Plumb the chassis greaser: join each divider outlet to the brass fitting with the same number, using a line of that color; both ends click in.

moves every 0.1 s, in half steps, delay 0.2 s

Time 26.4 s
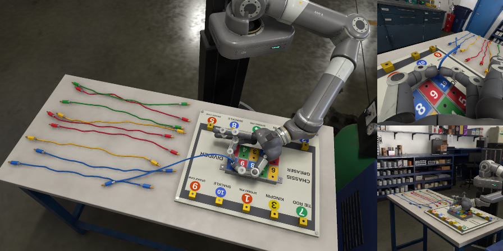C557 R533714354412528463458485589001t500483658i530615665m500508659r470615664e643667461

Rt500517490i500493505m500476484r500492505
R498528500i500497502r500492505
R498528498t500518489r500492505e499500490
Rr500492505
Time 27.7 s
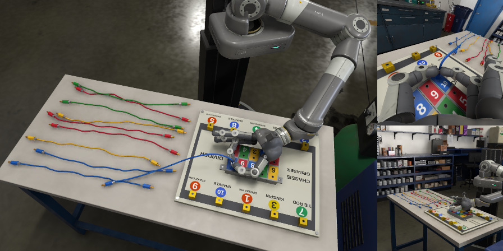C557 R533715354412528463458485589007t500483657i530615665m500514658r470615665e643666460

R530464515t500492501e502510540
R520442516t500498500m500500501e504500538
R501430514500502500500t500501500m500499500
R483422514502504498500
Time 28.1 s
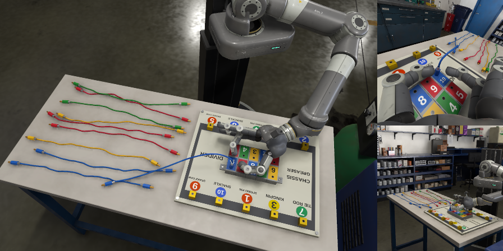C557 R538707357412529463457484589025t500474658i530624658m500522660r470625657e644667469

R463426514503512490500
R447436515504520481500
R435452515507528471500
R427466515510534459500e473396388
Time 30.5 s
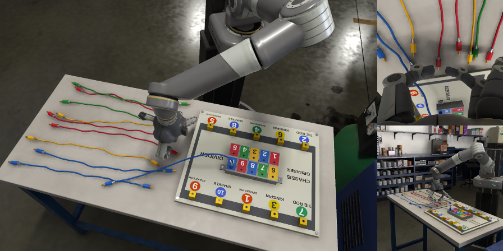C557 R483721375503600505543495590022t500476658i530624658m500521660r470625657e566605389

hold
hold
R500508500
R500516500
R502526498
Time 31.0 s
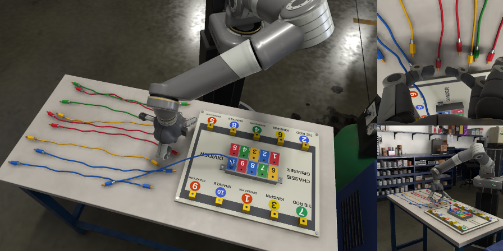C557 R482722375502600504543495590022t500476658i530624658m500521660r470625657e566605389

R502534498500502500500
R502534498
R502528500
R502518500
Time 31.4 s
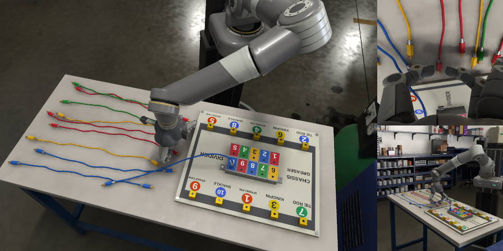C557 R483728375502600505544495590022t500476658i530624658m500521660r470625657e565609387

R502510500
R500504500
hold
Rt500504500m500496500
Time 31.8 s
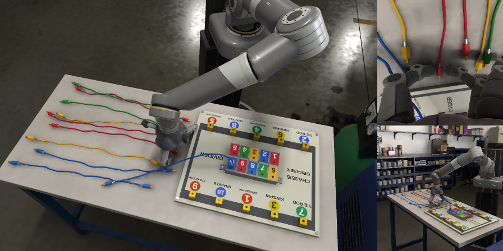C557 R483731374502600505544495590022t500476658i530624658m500521660r470625657e565611387

Rt500505500m500495500
Rm500495500
Rt500504500m500495500
Rt500503500m500495500
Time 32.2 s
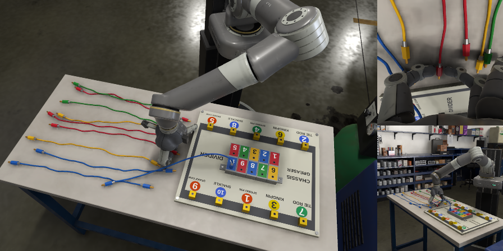C557 R483731374502600505544495590014t500480658i530624658m500517660r470625657e565611387

Rt500503500m500495500
Rt500504500m500495500
Rt500500499m500499499
Rt500501498i500499500m500496497r500498501
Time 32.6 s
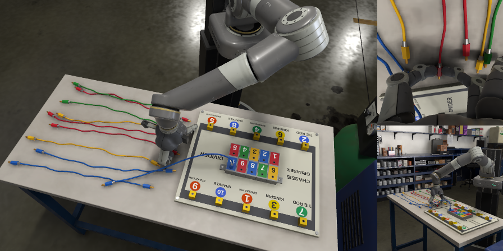C557 R483731374502600505544495590007t500482659i530624658m500513661r470625657e565611387

Rt500502498i500497503m500495497r500496504
Ri500495504r500495505
R500494500t500503499i500497502r500493506
R500488500i500497502m500495498
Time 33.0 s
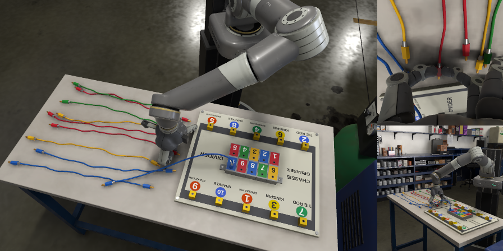C557 R483731374503600505544495590006t500482657i530619662m500511660r470623659e565611387

R500480500t500504498i500493505m500494497r500494505
R500474500i500492506m500493497r500497502
R500472500t500505498i500492505m500492496r500498501
R500476500i500492505m500491496r500497502
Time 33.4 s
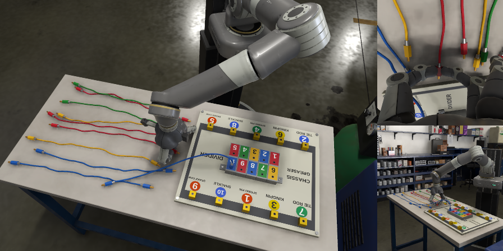C557 R483727374502600505544495590005t500483658i530614666m500511660r470614666e565608388

R500486500t500506497i500492505m500491495r500493504
Rt500507497i500492505m500490495r500492505
Ri500492505r500492505
Ri500494503r500492505
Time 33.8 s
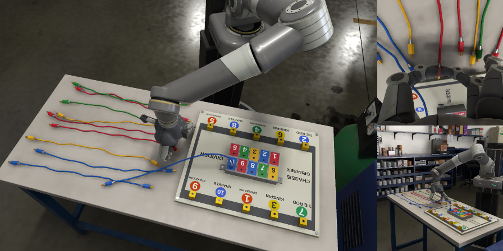C557 R483724374502600504544495590005t500483658i530604672m500511660r470608670e566606389

R500498500t500508496i500497501m500487493r500495503
R500486500502496502500t500508495i500501499m500486491r500499500
R504472502503492506500t500509495i500505497m500485491r500503498
R510456503505484514500t500510495i500506497m500484491
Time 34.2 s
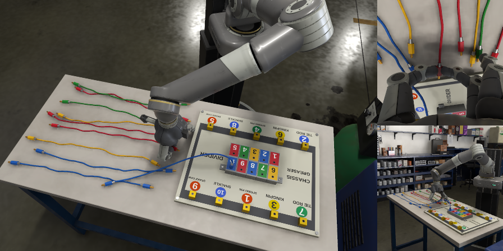C557 R483721374501600505542495591004t500483658i530599674m500511661r470601674e566606389

R517444504510476521500m500484490r500503498
R524442504515472531500t500511494m500483489e595474543
R531444505516468539500e608474555
R537450506514468543500m500481488e623500562
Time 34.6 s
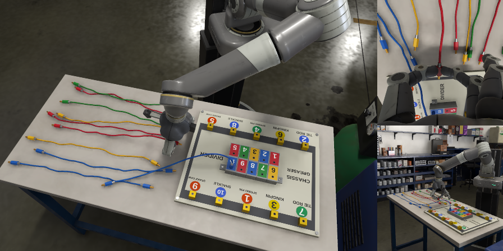C557 R486711375485598511528494596004t500484658i530604672m500511661r470604672e581600396

R541458506512468543500t500512493i500499500r500499501e633530565
R541464506510470543500m500480487r500498501
R541466506506470544500i500498501m500479486
R545470506505468546500t500513492i500498501r500497501
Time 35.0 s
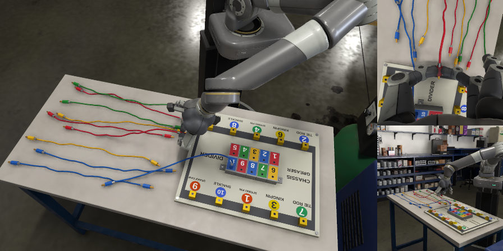C557 R494701377452587511506491599004t500484658i530603672m500511661r470604672e609604410

R549476503503468546500
R552484499499468546500t500514492i500498501m500477485r500498501
R554490499497466549500t500514491i500497501m500477484r500498501
R562494496495464547500
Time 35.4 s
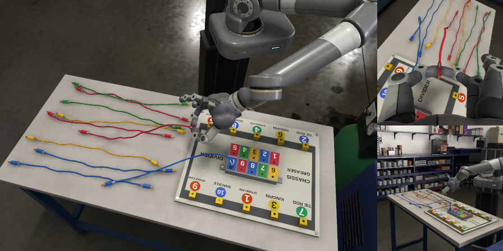C557 R505695376422562494482488598004t500484658i530601673m500511661r470601673e634623433

R567496491492464545500t500515491i500497502m500476483r500497502e551642652
R575502486492470537500e524632642
R581506482493476527500t500516490i500497502m500474482r500497502
R576518474496482517500
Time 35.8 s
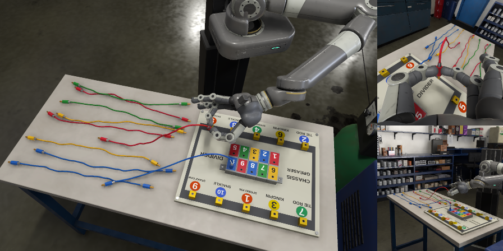C557 R521693374411535469463485591004t500484658i530598675m500511661r470598675e646653465

R565534469497492508500i500497501m500474481r500497501
R547548469e493536511
R528560475e498506484
R513558485502498500500e500498482
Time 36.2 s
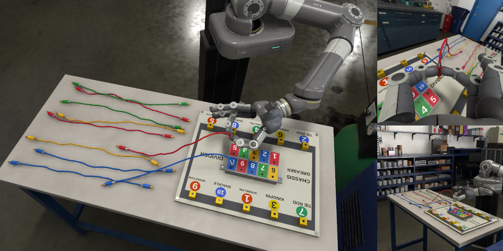C557 R534701367411528464458484590004t500484658i530595676m500511661r470595676e644669478

R503550492e501498486
R502534498e501494488
R500520500e501492492
R500510500e501492494
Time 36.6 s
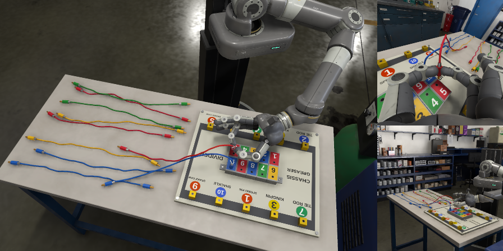C557 R535711366411528463458484589004t500484658i530595676m500511661r470595676e644669475

R500504500
hold
hold
hold
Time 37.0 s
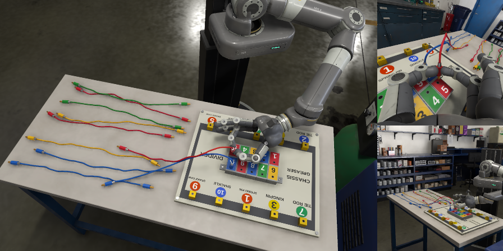C557 R535712366412529463457484589004t500484658i530595676m500511661r470595676e644668474

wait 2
R500502500
R502508502
R504514502e500500500
R504516502e500498498
R502514502
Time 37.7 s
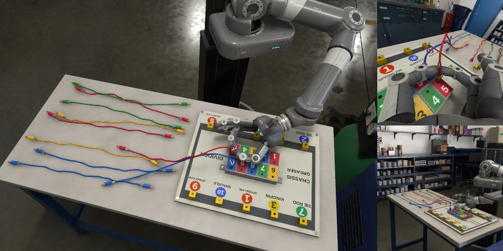C557 R535714366412529463458484589004t500484658i530595676m500511661r470595676e644669474

R500512502
R500510502e500500496
R502506504e502494498
R505504506
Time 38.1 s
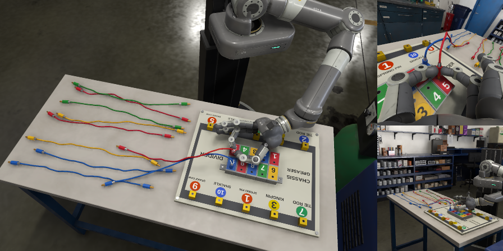C557 R536716366412529463457484589004t500484658i530595676m500511661r470595676e644669474

R507504509
R509506513
R509508513
R507508509
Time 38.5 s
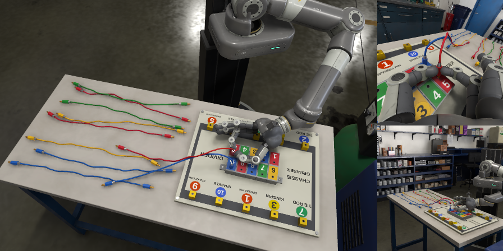C557 R536717367412528463457484589004t500483659i530595676m500511661r470595676e644669476

hold
R505504506
hold
hold
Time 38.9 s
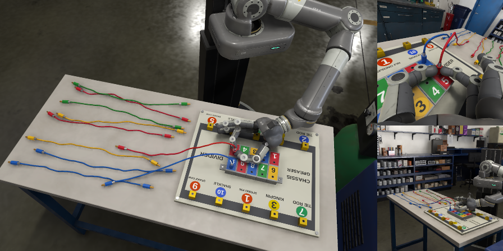C557 R537718368412528463458484589004t500483660i530595676m500510661r470595676e644670476

Rt500518487
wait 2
R504502504t500510494m500486492
R502502502t500500501m500499500
Rt500498500m500501500
Rt500497500m500503500
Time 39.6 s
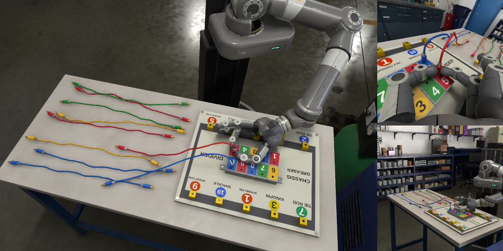C557 R537718368411528463458484589005t500482660i530595676m500510661r470595676e644670476

Rt500496499m500504499
R498496500t500495499i500508496m500507500r500509496
R498492500t500499498i500519490m500505499r500517491
R498488500t500501498i500520488r500517490e498502502
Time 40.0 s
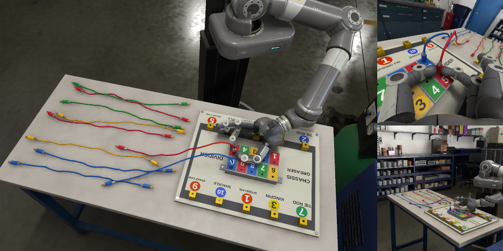C557 R537718368412529463457484589013t500479660i530596675m500515661r470596676e644669476

R496484498i500518488r500516489e498504504
R496482498t500507499i500514489m500495500r500516488e498504502
R496486498i500510492m500495500
R496488500t500502500m500495500
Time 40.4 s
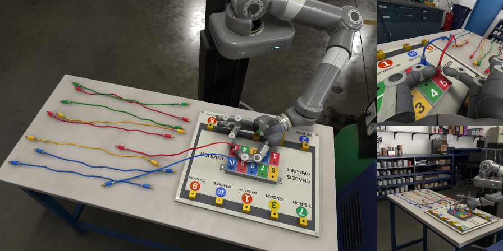C557 R536714368412529463457484589011t500481658i530621660m500516660r470620661e644669477

R498492500t500498500m500495500
Rm500495500
Rm500495500
R500504500m500495500
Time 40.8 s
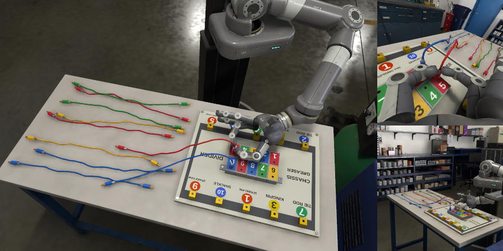C557 R536713368412529463458484589005t500481658i530624657m500510660r470624657e644669477

R500508500m500498500
R502512500t500507496i500497503m500492495r500498502e500500496
R504514502t500513493i500493506m500485489r500495505e500498496
R504518502t500518490m500478483r500493506e498504498
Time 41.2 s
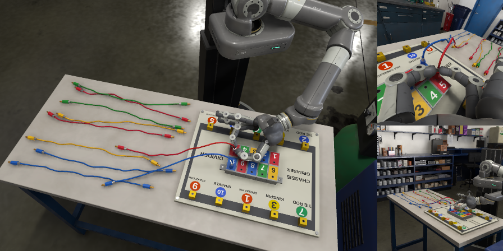C557 R536714368412528463458484589004t500480659i530624658m500507660r470624658e644669477

R502522500t500518489i500492506m500478484r500492507e500504498
R502520500t500519488i500492506m500477485r500492506e499500494
R500522500i500492506r500492506
Ri500492505r500493505
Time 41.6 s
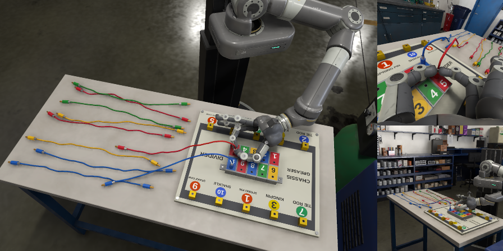C557 R536715368411528463458484589003t500481659i530614666m500507658r470613667e644669476

R500520498i500492505
R501520494i500492505
Ri500492505
hold
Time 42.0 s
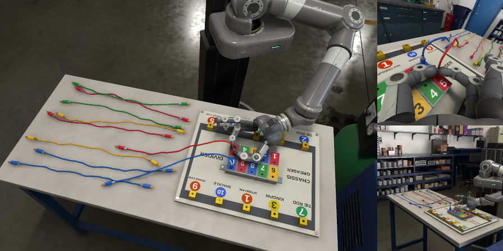C557 R536715368412528463458485589003t500482659i530604672m500508658r470606671e644668476

hold
Rt500509495i500500499m500487493r500501499
R502516496t500499500i500503498m500499500r500501500
R502512496t500498500m500501500
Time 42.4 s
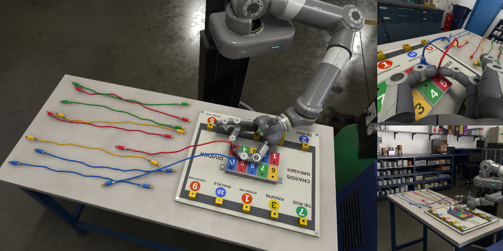C557 R536715368412528463458485589003t500482659i530600675m500508658r470606672e644668476

R506506499t500497500m500502500r500502499e499506506
R515496505t500495500i500501500m500503500e498506516
R521482510t500493500i500506496m500510501r500505496e497508528
R522462514t500495499i500513491m500512501r500511492e498506538
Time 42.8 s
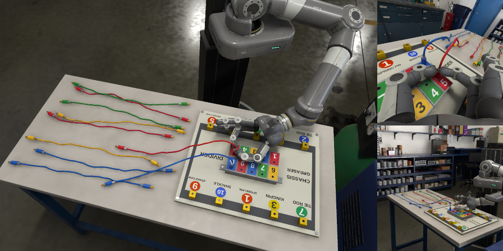C557 R538715368412529463457484589007t500479659i530603673m500510659r470607671e644668478

R518444516t500498499i500515490m500509501r500514489e500492536
R502430516500502500500i500514490r500512490
R482424516500502498500i500510492r500508493
R457428516501506494500t500501500
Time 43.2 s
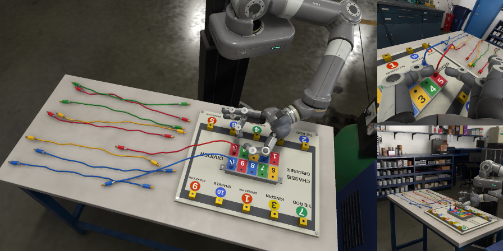C557 R541703372412529463458484589022t500475658i530619662m500521660r470619662e645665485

R440434518505512485500i500505496r500503497
R424450522508520475500e509390413
R416464523511526465500e493390386
R418476522510530455500e475382370
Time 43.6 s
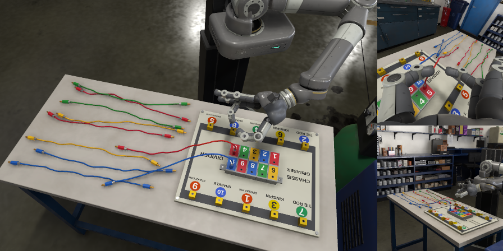C557 R526689377414544475466485593022t500476658i530624658m500521660r470624657e648644473

R422486520509532449500r500501500e453382358
R425492518507530451500e436398360
R429496515505526453500e418404370
R434500519503526453500
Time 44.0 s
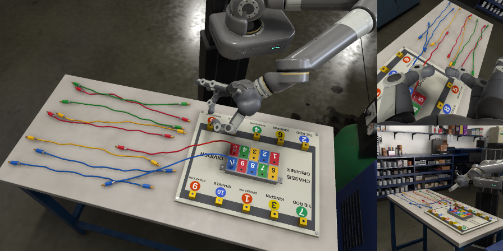C557 R512686381430571495482489598022t500476658i530625657m500521660r470626656e638619443

R439508516502524456500
R441512516500522460500
R445516516498522462500
R449522515496522462500e386462425
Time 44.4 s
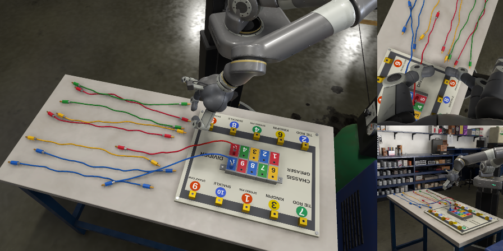C557 R498688385458591507497491600022t500476658i530625657m500521660r470625657e614597420

R451528515494520464500e392492426
R453536513493520467500e385492435
R451550515493520469500e378490444
R449562517493518473500
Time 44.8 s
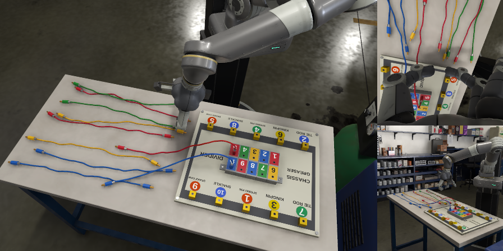C557 R487696389489599508513494599022t500476658i530625657m500521660r470625657e588592404

R455574515494514482500
R463578512497510492500
R477570508
R484558506
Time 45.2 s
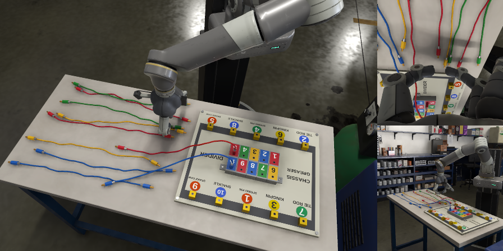C557 R479711391502600505521494598022t500476658i530625657m500521660r470625657e565596393

R492542505
R496524502
R498512502
R498506500
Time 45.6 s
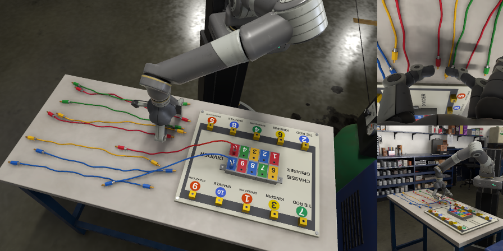C557 R476721392502600505521494598022t500476658i530625657m500521660r470625657e561602390

R500502500
hold
hold
hold
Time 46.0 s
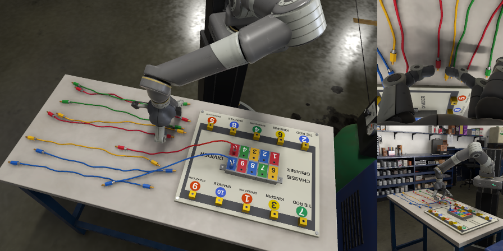C557 R476721392501600505521495598022t500476658i530625657m500521660r470625657e561603389

R500512500
R502524500
R502536498
R504540498
R502532498
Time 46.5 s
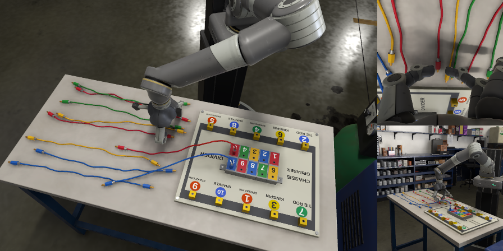C557 R476725392501600505521495598022t500476658i530625657m500521660r470625657e560606388

R500518498
R500508500
hold
hold
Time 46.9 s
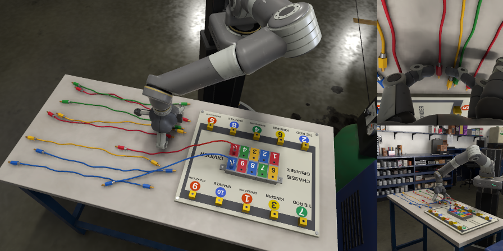C557 R477731392501600505521494598022t500476658i530625657m500521660r470625657e559609387

Rt500504500m500496500
Rt500505500
Rt500505500m500496500
Rt500504500m500495500
